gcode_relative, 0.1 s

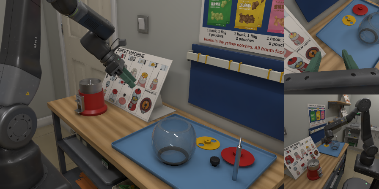R 563 85 210, 50 -45 -74, -67 -74 0, 54. Base. Camera -74 -699 560, 61 70 -37, 75 -66 0

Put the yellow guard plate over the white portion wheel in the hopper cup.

G91 G1 X9.2 Y-22.3 Z-2.7 A-0.3 B0.1 C-4.0 S53.7
